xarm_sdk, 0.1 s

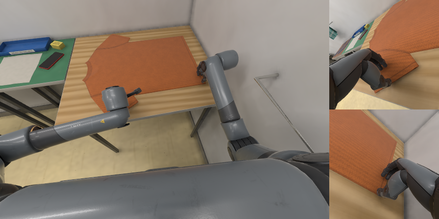R 620 -272 28, 0 1 -100, 100 6 0, 38, tips 17 19 123, 26 74 124, 6 74 124, -15 74 121. L 470 182 27, 0 1 -100, -79 -61 -1, 38, tips 17 -19 123, 26 -74 124, 6 -74 124, -15 -74 121. Base. Camera 117 -7 564, 50 -5 -86, -10 -99 0
right.set_servo_cartesian([620.2, -271.8, 27.9, 179.8, -0.4, 93.4])
right.set_gripper_position(338)
right.move_thumb(17.0, 19.3, 123.1)
right.move_index(26.0, 74.0, 124.4)
right.move_middle(5.6, 74.0, 124.2)
right.move_ring(-15.0, 74.4, 121.2)
left.set_servo_cartesian([469.7, 182.1, 26.9, -179.6, 0.5, -52.1])
left.set_gripper_position(335)
left.move_thumb(17.2, -19.4, 123.3)
left.move_index(26.0, -73.6, 124.5)
left.move_middle(5.6, -73.9, 124.4)
left.move_ring(-15.0, -74.2, 121.1)
base.move(0.0, 0.0, 0.0)

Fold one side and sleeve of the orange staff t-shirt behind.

right.set_servo_cartesian([620.3, -271.8, 24.8, 179.8, -0.3, 93.4])
right.move_thumb(17.1, 19.9, 122.8)
right.move_index(25.8, 74.2, 124.4)
right.move_middle(5.6, 74.0, 124.1)
right.move_ring(-15.2, 74.3, 121.2)
left.set_servo_cartesian([469.8, 182.1, 24.8, -179.6, 0.5, -52.1])
left.move_thumb(17.3, -19.1, 123.4)
left.move_index(26.0, -73.1, 124.7)
left.move_ring(-15.4, -74.0, 121.1)
